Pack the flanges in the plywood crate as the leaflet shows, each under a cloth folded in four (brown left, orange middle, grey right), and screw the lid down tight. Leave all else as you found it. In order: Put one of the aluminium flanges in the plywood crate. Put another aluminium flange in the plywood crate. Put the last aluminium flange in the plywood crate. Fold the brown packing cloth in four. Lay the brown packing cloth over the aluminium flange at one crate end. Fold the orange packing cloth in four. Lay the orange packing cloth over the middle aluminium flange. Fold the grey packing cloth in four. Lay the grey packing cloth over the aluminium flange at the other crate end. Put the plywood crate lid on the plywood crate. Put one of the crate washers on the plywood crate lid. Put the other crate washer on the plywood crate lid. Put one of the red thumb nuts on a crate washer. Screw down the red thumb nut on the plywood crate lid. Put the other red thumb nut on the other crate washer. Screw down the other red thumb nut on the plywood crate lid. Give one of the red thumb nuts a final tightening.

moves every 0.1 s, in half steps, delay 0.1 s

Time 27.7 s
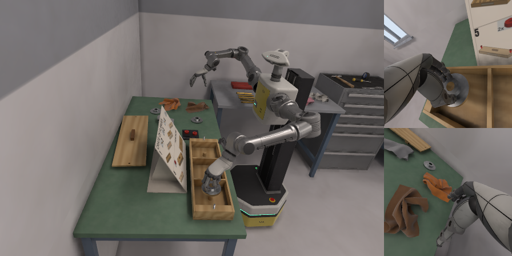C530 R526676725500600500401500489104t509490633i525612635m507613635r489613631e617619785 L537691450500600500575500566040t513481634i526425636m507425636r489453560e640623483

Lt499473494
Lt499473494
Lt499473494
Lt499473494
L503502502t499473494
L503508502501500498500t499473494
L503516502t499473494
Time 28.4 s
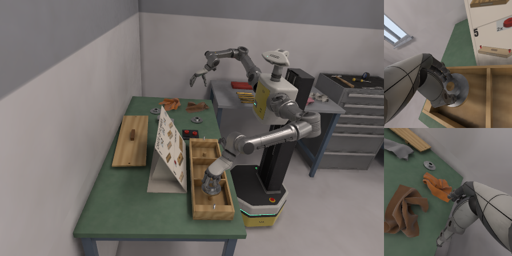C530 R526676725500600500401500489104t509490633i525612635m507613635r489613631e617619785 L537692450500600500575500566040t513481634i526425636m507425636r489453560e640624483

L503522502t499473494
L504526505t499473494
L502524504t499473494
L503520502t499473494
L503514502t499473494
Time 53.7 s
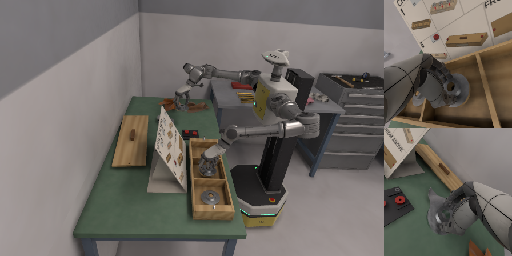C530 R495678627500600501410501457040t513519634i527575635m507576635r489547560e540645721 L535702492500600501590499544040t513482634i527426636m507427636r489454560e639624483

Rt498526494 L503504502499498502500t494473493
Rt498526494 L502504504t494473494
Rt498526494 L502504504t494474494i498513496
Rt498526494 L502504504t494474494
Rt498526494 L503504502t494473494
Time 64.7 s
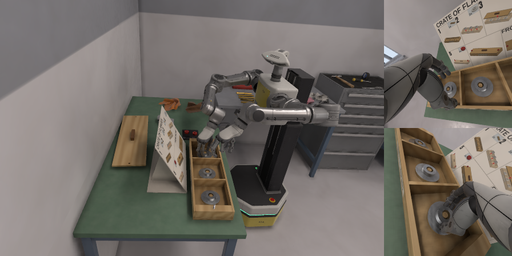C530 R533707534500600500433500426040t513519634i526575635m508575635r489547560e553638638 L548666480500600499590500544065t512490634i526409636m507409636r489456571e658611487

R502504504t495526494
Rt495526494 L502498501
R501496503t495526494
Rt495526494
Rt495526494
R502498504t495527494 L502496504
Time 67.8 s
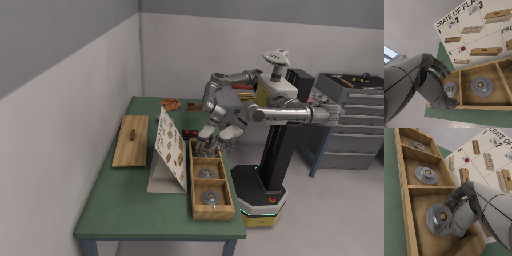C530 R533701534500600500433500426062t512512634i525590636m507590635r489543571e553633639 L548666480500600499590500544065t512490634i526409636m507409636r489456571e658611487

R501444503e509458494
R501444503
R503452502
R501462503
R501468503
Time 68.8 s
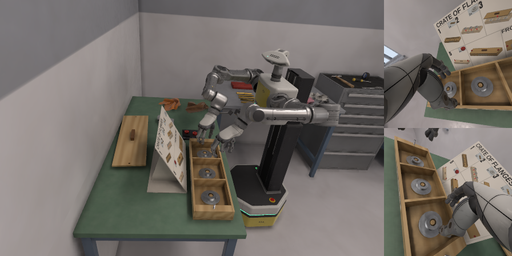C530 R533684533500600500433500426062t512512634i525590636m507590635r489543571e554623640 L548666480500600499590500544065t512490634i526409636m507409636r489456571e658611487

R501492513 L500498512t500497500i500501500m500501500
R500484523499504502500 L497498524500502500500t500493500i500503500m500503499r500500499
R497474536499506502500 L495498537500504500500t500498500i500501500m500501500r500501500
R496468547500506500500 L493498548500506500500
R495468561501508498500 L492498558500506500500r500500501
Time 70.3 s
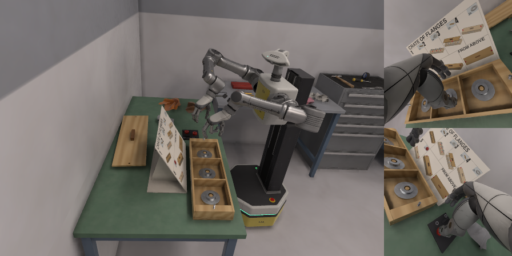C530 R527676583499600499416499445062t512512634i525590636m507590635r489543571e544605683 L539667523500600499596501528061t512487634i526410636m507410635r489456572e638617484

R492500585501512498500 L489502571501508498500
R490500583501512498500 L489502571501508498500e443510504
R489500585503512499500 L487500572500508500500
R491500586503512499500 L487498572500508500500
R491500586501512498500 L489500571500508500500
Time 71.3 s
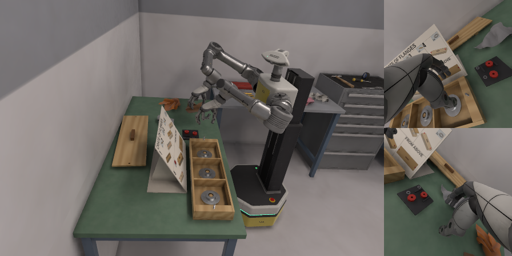C530 R521677628499600499406499465062t512512634i525590636m507590635r489543571e550602721 L532669561500600500599500514061t512487634i526410636m507410635r489456572e605624491

R489500585500512500500 L489500571500508500500
R492500585500512500500 L489500571500508500500
R492500585501514498500 L487500572499508502500
R490500583501514498500 L487500570499508502500
R490500583500512500500e537502558 L487502570500508500500e442500544
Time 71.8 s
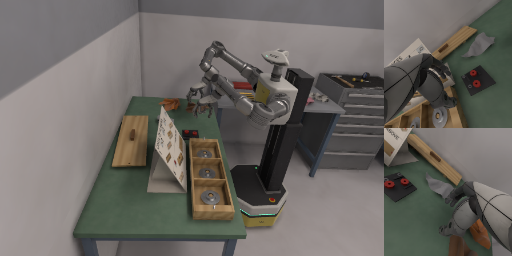C530 R518677650500600499403500477062t512512634i525590636m507590635r489543571e558603740 L528669580500600499600500507061t512487634i526410636m507410635r489456572e588625501

R490500583502512501500 L489500571500508500500
R493498583502512501500 L489500571500508500500
R493500583501512498500 L490502569502508501500
R491500582501512498500 L488502568502508501500
R491500582500512500500 L488500568500508500500
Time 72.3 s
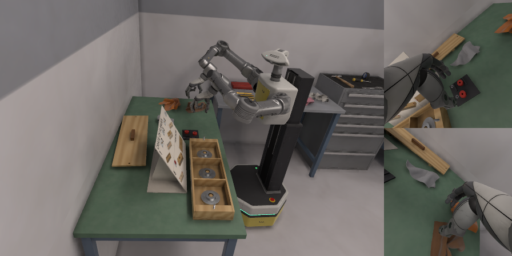C530 R516678673500600500401500488062t512512634i525590636m507590635r489543571e570605756 L524670599500600500600500499061t512487634i526410636m507410635r489456572e573625514

R489500581500512500500 L488500568500506500500
R491498570502510501500 L491500560501506503500
R494498558502510501500 L493500548501506503500
R498498541e523500517 L496500533502504501500
R499498528500504500500 L497500524502504501500
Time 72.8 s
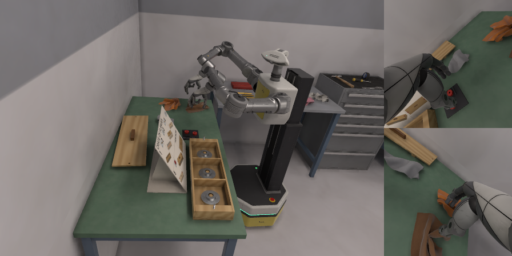C530 R513678690500600500400500497062t512512634i525590636m507590635r489543571e581607766 L522671614500600499600500494061t512487634i526410636m507410635r489456572e564625526

R499498513 L500500512
hold
R503498499
hold
hold
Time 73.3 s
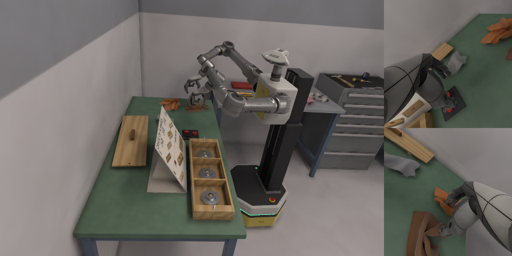C530 R513678692500600499400500498062t512512634i525590636m507590635r489543571e582607767 L521671615500600500600500493061t512487634i526410636m507410635r489456572e564626528

hold
R502498497 L502498497
R502498494 L502500494
hold
hold
hold
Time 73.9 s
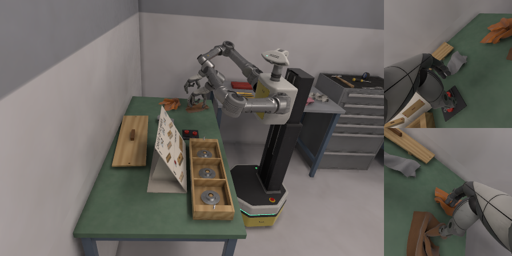C530 R513678692500600499400500498062t512512634i525590636m507590635r489543571e582607766 L521671615500600500600500493061t512487634i526410636m507410635r489456572e564626527

hold
B499493500
B496479500
B492464500
B491456500
B491457500
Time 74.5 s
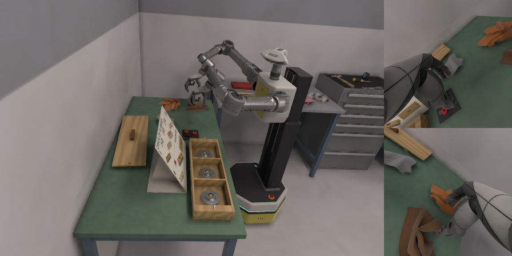C530 R514678705500600500400500498062t512512634i525590636m507590635r489543571e583607780 L523671628500600500600500493061t512487634i526410636m507410635r489456572e565626541

B493466500
B497483500
hold
L502500485
hold
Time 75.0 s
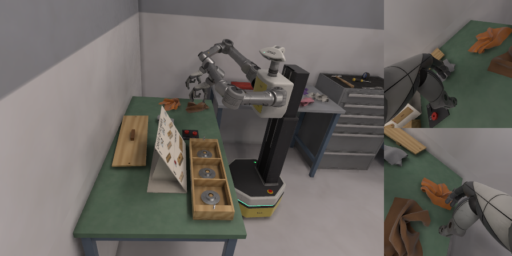C530 R515678713500600500400500498062t512512634i525590636m507590635r489543571e583607788 L523671636500600500600500493061t512487634i526410636m507410635r489456572e566626549

hold
hold
hold
hold
hold
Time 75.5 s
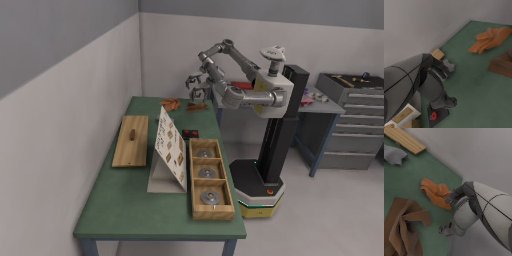C530 R515678715500600499400500498062t512512634i525590636m507590635r489543571e584607789 L523671637500600500600500493061t512487634i526410636m507410635r489456572e566626550

hold
hold
E486496
E459488
E429479
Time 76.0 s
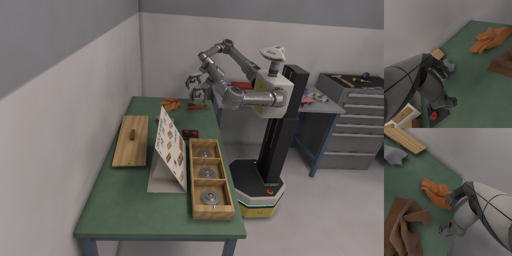C530 R515678714500600499400500498062t512512634i525590636m507590635r489543571e584607789 L523671637500600500600500493061t512487634i526410636m507410635r489456572e566626550

E411474
E414475
E439483
hold
hold
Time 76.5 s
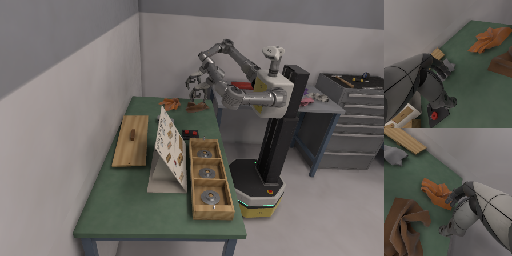C530 R515678714500600499400500498062t512512634i525590636m507590635r489543571e584607789 L523671637500600500600500493061t512487634i526410636m507410635r489456572e566626550

hold
hold
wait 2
R502498502t500501500i500499500 L499504508500496500500t500499500i500501500m500501500
R503496506500502500500t501504500i500496500m500496501 L498508520500492500500t501495500i500504500m500505500
R503496510500504500500t501508500i500492500m500492500 L494514534500490500500t501492501i500508500m500508500
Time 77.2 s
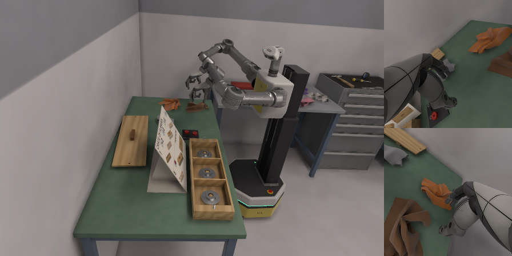C530 R515678715500600500400500498061t512512634i525589636m507590635r489543571e584607789 L523672638500600500600500495061t512487634i526411636m507411635r489456572e564626552

R502496514500504500500t502510500i500490500m500490500 L491520545500486500500t502490501i500510500m500510500
R504496519500506500500t500502500i500499500m500499500 L487526559500480500500t501496500i500505500m500505500
R504496521500506500500t501510499i500495499m500496499r500500498 L484530569500478502500t501496500i500505500m500504500
R504494521500506500500t500501500i500497500m500498500r501500500 L484530573500476502500t500497499m500502499r500500499
R504494523500508500500t500503500m500495500r500500501 L486532571500476500500t501489498i500506499m500506498r500500497
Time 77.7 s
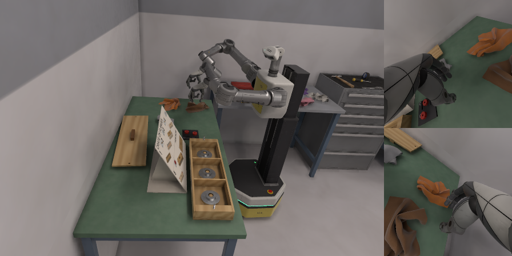C530 R515678720500600499400500503041t514523634i525580635m507581635r489543570e588607792 L519679654500600500599500511041t514478634i526421636m507421635r489456572e555628572

R504494521502508500500t500504500i500498500m500498500r500500501 L486532571500476502500t500499500i500501500m500501500r501500500
R504494521502506500500t501515497i499493498m500493498r500501497 L484534569500478502500r500500501
R504494523500506500500t499500500i500499500m500499500r500501500 L487540561502480502500t499505501
R504494523500506500500r500500501 L490550551502480502500i500499500
R506494521500506500500i501504501 L494560540502484502500e493548560
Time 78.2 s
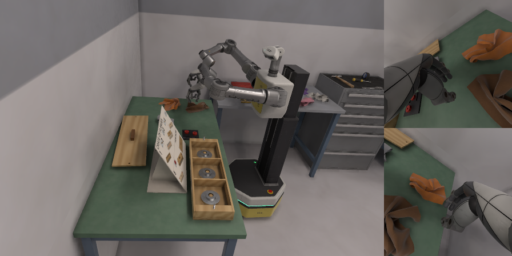C530 R516677726500600499400500509029t515530633i525575635m507576634r489544570e592608794 L515689672500600500595500532037t514476634i526423636m507423635r489456571e551634596

R504494521500506500500 L497566530500490500500
R504494517502506500500 L500562518500494500500
R504494515502506500500 L501554512502496502500
R503496510 L501542508502496502500
R501496506500502500500 L501528506
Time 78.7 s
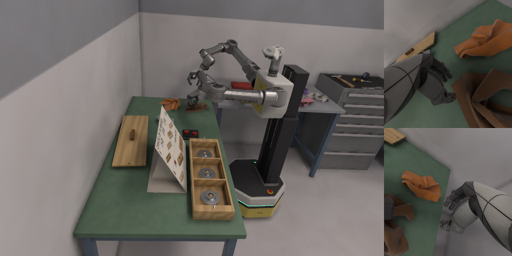C530 R516676732500600500401500515037t514524634i526578635m507577635r489544571e595608796 L514705679500600500592500540038t514476634i526423635m507423635r489456572e551644604

R502498502500502500500
L502502500
L502498498
hold
hold
L504502498
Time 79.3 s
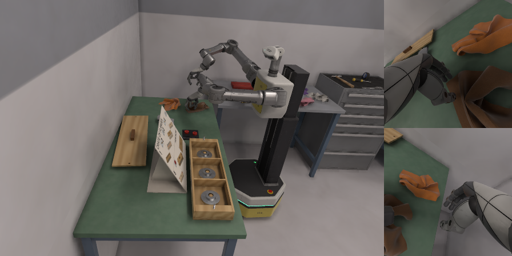C530 R516676732500600500401500516037t514524634i526578635m507577635r489544571e595608796 L514708680500600500591500541038t514476634i526422635m507422635r489456572e551645605

L504506498
L504508498
L504506498
L504506498
L502506498
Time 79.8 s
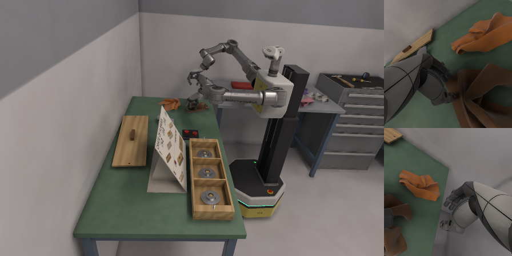C530 R516676732500600500401500516037t514524634i526578635m507577635r489544571e595608796 L514710680500600500591500541038t514476634i526422635m507422635r489456572e551646605

L502508498
L502508498
L502508498
L502506498
L502498498
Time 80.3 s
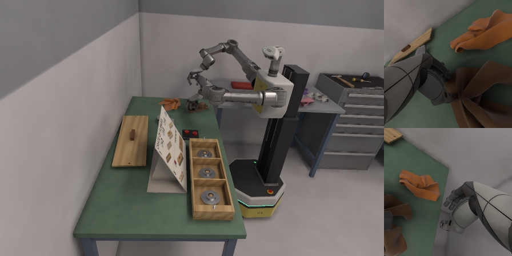C530 R516676732500600500401500516037t514524634i526578635m507577635r489544571e595608796 L514712680500600500591500541038t514476634i526423635m507423635r489456572e551647605

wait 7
L502500498
hold
L502502498
Li500499500
hold
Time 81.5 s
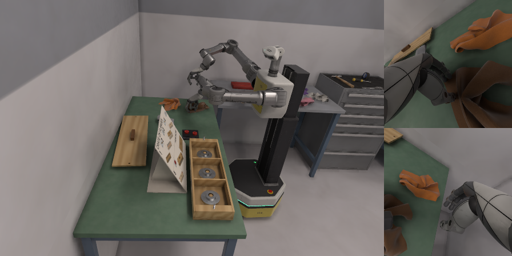C530 R516676732500600500401500516037t514524634i526578635m507577635r489544571e595608796 L514712680500600500591500541038t514476634i525422635m507423635r489456572e551647605

hold
Lt501497500i500503500m500503500
L502500498t501495500i500504500m500505500
Li500504500
Lt501496500i500504500m500505500
Lt501496500i500504500m500505500
L502502498t501496500i500504500m500505500
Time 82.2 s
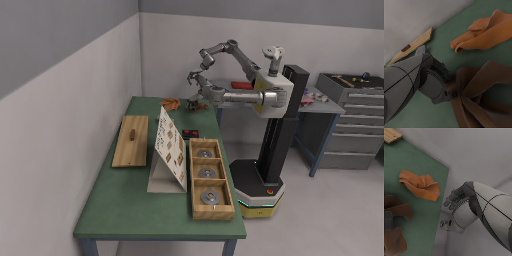C530 R516676732500600500401500516037t514524634i526578635m507577635r489544571e595608796 L514712680500600500591500541026t515471634i526428635m507430635r489456572e551647605

Lt501496500i500505500m500505500
Lt501496500i500505500m500505500
L502500498t501496500i500505500m500505500
Lt501496500i500505500m500505500
Lt501495500i500505500m500505500
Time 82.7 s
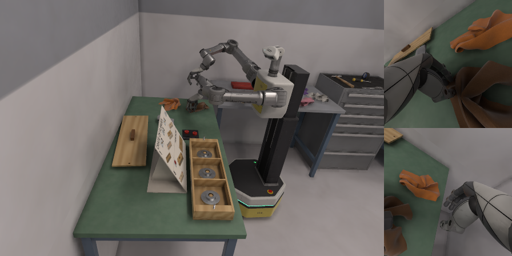C530 R516676732500600500401500516037t514524634i526578635m507577635r489544571e595608796 L514712680500600500591500541014t516466634i526435635m507437635r489456572e551647605

L502502498i500505500m500505500
Lt501496500i500505500m500505500
L502500498t501496500i500505500m500505500
Lt501496500i500506500m500505500
Lt501495500i500506500m500505500
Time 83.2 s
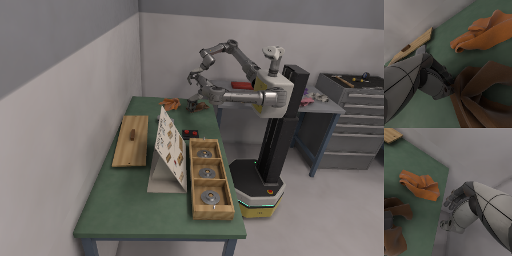C530 R516676732500600500401500516037t514524634i526578635m507577635r489544571e595608796 L514712680500600500591500541001t517461634i526442636m507444636r489456572e551647605

L502502498t501495500i500506499m500505500
Lt501494499i499506498
L502502498t501492498m500504498
L502502498t502481494i497509497m499509495r500500497
Lt503471488i495514494m498513492
Lt504468486i495516493m497515491r500500497
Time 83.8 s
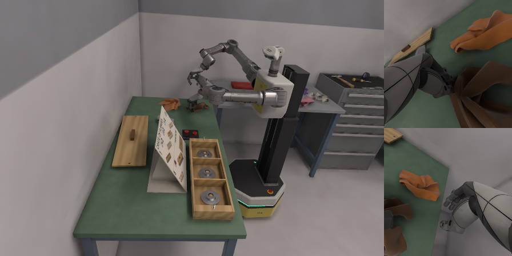C530 R516676732500600500401500516037t514524634i526578635m507577635r489544571e595608796 L514712680500600500591500541000t517459635i526446636m508447636r489456570e551647605

L502500496t504469486i495516493r500500497
Lt504470486r500500497
Lt503472487i494509496r500500497
L502500500t503473488r500499497
L502500500t503474488i495514494r500499497
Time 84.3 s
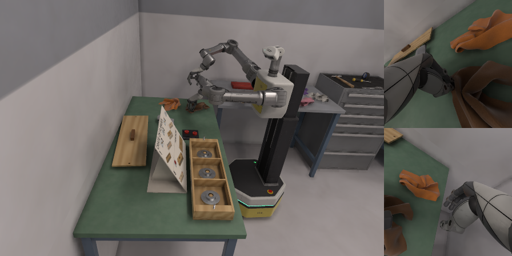C530 R516676732500600500401500516037t514524634i526578635m507577635r489544571e595608796 L514712679500600500591500541000t518455634i523447635m507450634r489456565e551647605

Lt503473487i499516493r500499497
L502502498t503472487r500499497
Lt503473487i494511494
Lt503473487r500499498
Lt503473488r500499499
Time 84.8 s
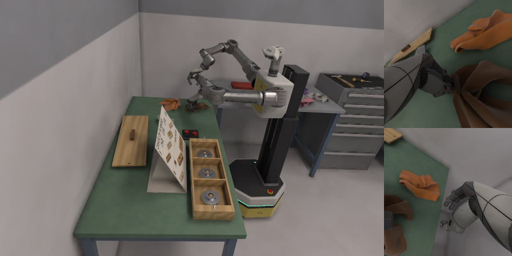C530 R516676732500600500401500516037t514524634i526578635m507577635r489544571e595608796 L514712680500600500591500541000t518455634i528450634m507451634r489455561e551647605

L502502498t503473488i494511496m498511494
Lt503473488
Lt503474487
Lt503474488i493511495
Lt502476488
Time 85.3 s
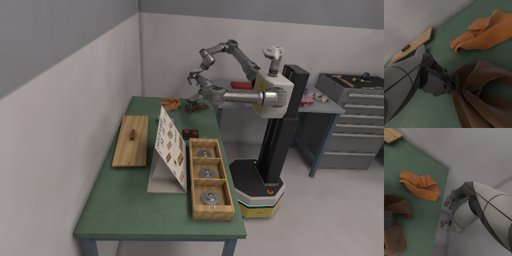C530 R516676732500600500401500516037t514524634i526578635m507577635r489544571e595608796 L514712680500600500591500541000t519450633i529448635m506454633r489454560e551647605

Lt502478489
L502502496t502478489i495518492m500501499
Lt502478489
Lt502478489
Lt502478489
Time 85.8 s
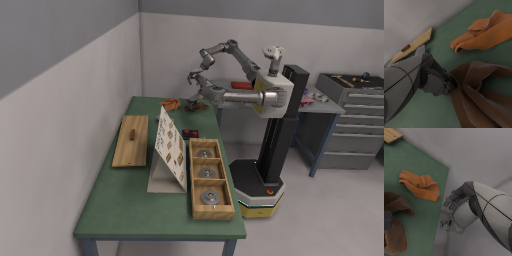C530 R516676732500600500401500516037t514524634i526578635m507577635r489544571e595608796 L514712680500600500591500541000t519450633i524443636m505460629r489454560e551647605

Lt502478489
Lt502478489
L502498498t502478489
L502494498t502478489
L502490498t502478489
L502482498t502478489
L502476496t502478489
L503472494t502478489
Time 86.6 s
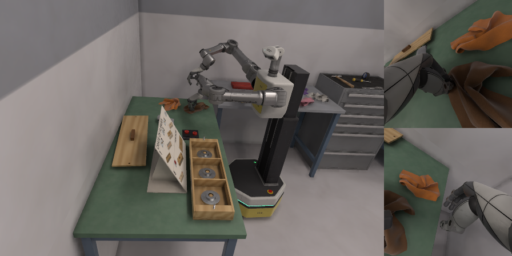C530 R516676732500600500401500516037t514524634i526578635m507577635r489544571e595608796 L514710680500600500591500541000t519450633i524443637m505460629r489454560e551645604

L501472492t502478489
L500474486500502500500t502478489
L500478480500504500500t502478489
L499482474500504500500t500495498i500510496m501491504
L499486470500506500500t501497498i501507497m501489504r500500501
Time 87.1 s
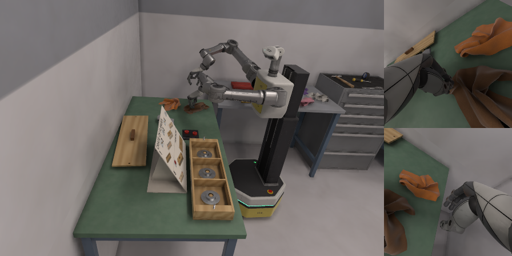C530 R516676732500600500401500516037t514524634i526578635m507577635r489544571e595608796 L514704676500600500592500539000t519450633i524443637m505460629r489454560e551641600

L498486468500506500500t500499499i501505498m501490505r500499498
L497486470500506500500t500500499m501492504
L497486470t499504500i499503499m501492504r500500499
L499486470498504500500r500501503
L501488474498506500500i499502500m500493504r500502505
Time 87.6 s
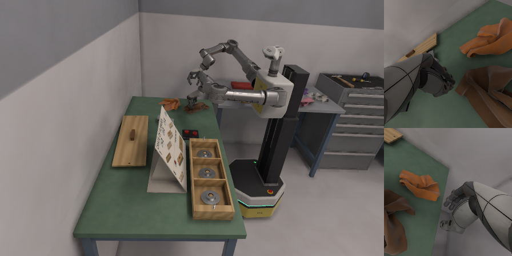C530 R516676732500600500401500516037t514524634i526578635m507577635r489544571e595608796 L513700668500600500594500535000t519451632i527443636m506453631r489453559e551638591

L500490480
L500492486500502498500r500501503
L499494490
Lm500494503
Lr500500501
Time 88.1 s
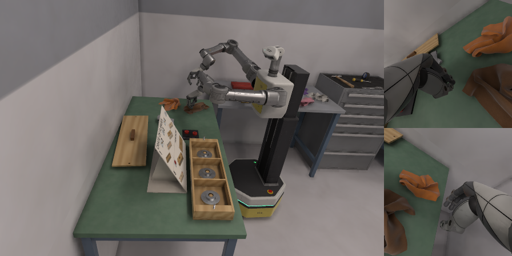C530 R516676732500600500401500516037t514524634i526578635m507577635r489544571e595608796 L512699664501600499595500532000t518452631i527443637m506452632r489455564e551637587

hold
Lt500503500
Lt499504501i500497501
Lt498512503i502487503m499500496
Lt494534505i501468503m498507478r500501502
Lt492545504i495458500m499505459r500501504
Lt493547498i493461497m500499457r500501505
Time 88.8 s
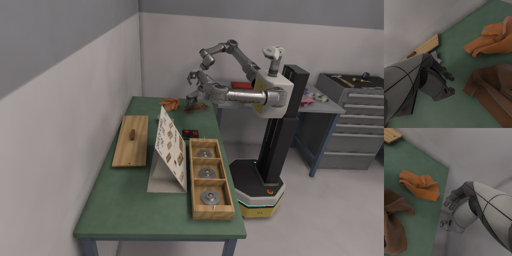C530 R516676732500600500401500516037t514524634i526578635m507577635r489544571e595608796 L512699664501600499595500532029t513482637i527415640m504459608r489456567e551637587

Li494475496m501495474r500501504
Lt498516496i495484495m501497492
Li495492497m501499497
Lt500501500
Li498499500
